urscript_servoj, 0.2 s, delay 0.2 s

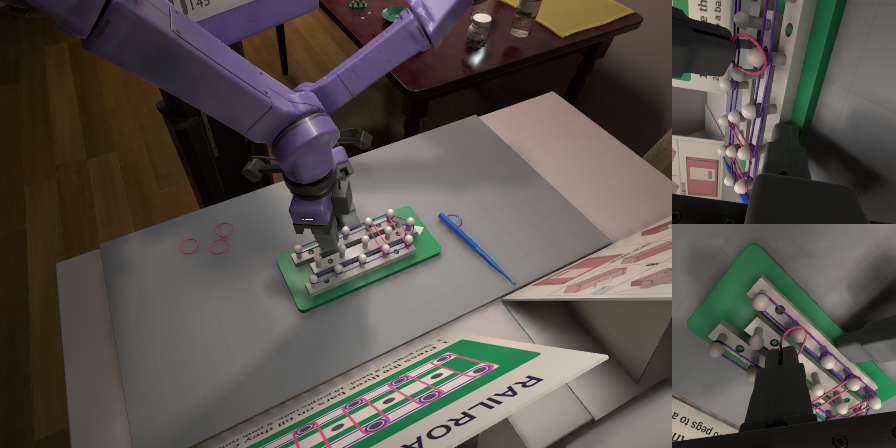R joints 123 15 35 111 -61 -40 42, 452 -84 78, 10 9 -99, -65 76 0, 2. L joints 83 12 49 117 -144 -97 64, 423 -13 32, 81 -20 -55, -54 14 -83, 0. Torso joints 820. Base. Camera 760 -313 612, -48 38 -79, 64 77 -1
servoj([2.1401, 0.2641, 0.6096, 1.9314, -1.0688, -0.6917, 0.7368]) # right
rq_move(251) # right
servoj([1.4561, 0.2026, 0.8511, 2.0378, -2.5216, -1.6979, 1.1131]) # left
rq_move(255) # left
set_torso([0.820])
set_base([0.000, 0.000, 0.0000])

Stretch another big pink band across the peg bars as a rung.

servoj([2.0149, 0.3172, 0.6691, 1.6960, -0.9515, -0.8187, 0.5398]) # right
rq_move(246) # right
servoj([1.4541, 0.1962, 0.8447, 2.0198, -2.5188, -1.6624, 1.1007]) # left
set_base([0.000, 0.000, 0.0003])
